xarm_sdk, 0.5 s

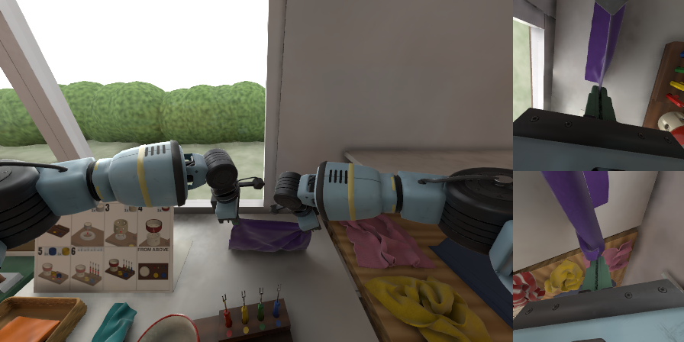R 593 -190 160, 24 -52 -82, 97 7 23, 2. L 578 63 198, 23 -10 -97, -97 -1 -23, 3. Base. Head 0 29. Camera 192 0 577, 88 0 -48, 0 -100 0
right.set_servo_cartesian([593.2, -190.3, 160.2, 164.1, 31.2, 85.7])
right.set_gripper_position(14)
left.set_servo_cartesian([578.2, 63.5, 197.9, -166.4, -5.5, -90.9])
left.set_gripper_position(19)
base.move(0.0, 0.0, 0.0)
head.move(0.0, 28.6)

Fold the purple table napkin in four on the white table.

right.set_servo_cartesian([555.6, -191.7, 118.4, 168.9, 31.7, 86.9])
right.set_gripper_position(0)
left.set_servo_cartesian([540.2, 65.1, 158.2, -170.5, -5.3, -90.6])
left.set_gripper_position(44)
base.move(-0.1, 0.1, 0.0)
head.move(0.2, 28.7)
